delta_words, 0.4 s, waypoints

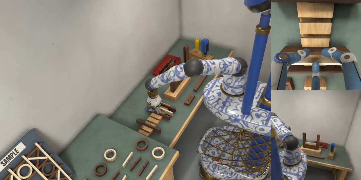R -62 1325 1164, 3 100 7, -44 -5 90, 30, tips 0 -23 146, 20 12 146, -20 11 147. Base. Camera 1395, -11 69 72, 99 15 0

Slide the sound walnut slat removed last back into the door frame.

R down 15 tipaway 0t500501500i499500500m500500499 B500500500
